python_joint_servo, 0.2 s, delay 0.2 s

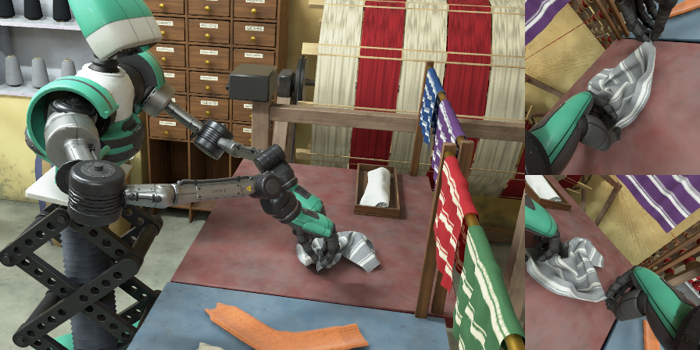R joints 84 65 -84 100 61 -43 31, 608 -265 868, 12 3 -99, 96 24 13, 0, tips 16 42 122, 21 57 125, 4 57 124, -13 53 122, -28 55 109. L joints 60 7 -60 81 21 -72 41, 583 -85 813, 4 -1 -100, -95 32 -4, 17, tips 16 -34 122, 21 -64 124, 4 -68 124, -12 -65 122, -28 -67 109. Torso joints 210. Base. Camera 563 -1357 1513, -7 92 -39, 100 9 3
right.servo_j([1.468, 1.130, -1.460, 1.738, 1.061, -0.757, 0.548])
right.gripper.move(0.000)
right.move_thumb(0.016, 0.042, 0.122)
right.move_index(0.021, 0.057, 0.125)
right.move_middle(0.004, 0.057, 0.124)
right.move_ring(-0.013, 0.053, 0.122)
right.move_little(-0.028, 0.055, 0.109)
left.servo_j([1.053, 0.118, -1.053, 1.417, 0.364, -1.264, 0.721])
left.gripper.move(0.017)
left.move_thumb(0.016, -0.034, 0.122)
left.move_index(0.021, -0.064, 0.124)
left.move_middle(0.004, -0.068, 0.124)
left.move_ring(-0.012, -0.065, 0.122)
left.move_little(-0.028, -0.067, 0.109)
torso.move(0.210)
base.move(0.000, 0.000, 0.000)

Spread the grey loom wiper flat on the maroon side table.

right.servo_j([1.468, 1.129, -1.460, 1.736, 1.062, -0.757, 0.547])
right.move_thumb(0.016, 0.047, 0.120)
right.move_index(0.021, 0.052, 0.124)
right.move_ring(-0.013, 0.054, 0.122)
right.move_little(-0.027, 0.056, 0.109)
left.servo_j([1.054, 0.115, -1.052, 1.405, 0.363, -1.257, 0.719])
left.gripper.move(0.010)
left.move_thumb(0.016, -0.038, 0.121)
left.move_index(0.021, -0.061, 0.124)
left.move_middle(0.004, -0.065, 0.124)
left.move_ring(-0.012, -0.062, 0.122)
left.move_little(-0.028, -0.064, 0.109)
